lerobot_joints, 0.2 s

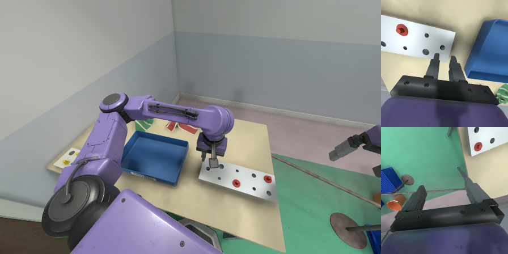R joints 153 46 33 96 -21 -101 59, 498 -312 1040, 0 0 -100, 0 100 0, 94. L joints 92 42 97 125 -44 -118 136, 369 88 929, -1 -1 -100, -21 98 -1, 26. Torso joints 673. Base. Head 28 48. Camera 120 37 1387, 59 31 -74, 47 -88 0
{"right_j1.pos": 152.5, "right_j2.pos": 46.4, "right_j3.pos": 33.3, "right_j4.pos": 96.4, "right_j5.pos": -21.1, "right_j6.pos": -101.4, "right_j7.pos": 58.8, "right_grip.pos": 100, "left_j1.pos": 91.7, "left_j2.pos": 41.8, "left_j3.pos": 97.2, "left_j4.pos": 125.1, "left_j5.pos": -43.8, "left_j6.pos": -117.8, "left_j7.pos": 135.6, "left_grip.pos": 28, "t1.pos": 672.7, "forward.pos": 0.0, "left.pos": 0.0, "turn_left.pos": 0.0, "pan.pos": 28.0, "tilt.pos": 48.1}

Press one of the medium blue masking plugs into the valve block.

{"right_j1.pos": 152.4, "right_j2.pos": 46.5, "right_j3.pos": 33.3, "right_j4.pos": 96.6, "right_j5.pos": -21.5, "right_j6.pos": -101.1, "right_j7.pos": 58.8, "right_grip.pos": 100, "left_j1.pos": 89.6, "left_j2.pos": 53.7, "left_j3.pos": 99.1, "left_j4.pos": 129.0, "left_j5.pos": -42.8, "left_j6.pos": -120.1, "left_j7.pos": 128.7, "left_grip.pos": 28, "t1.pos": 674.9, "forward.pos": 0.1, "left.pos": 0.0, "turn_left.pos": 0.0, "pan.pos": 28.0, "tilt.pos": 48.1}
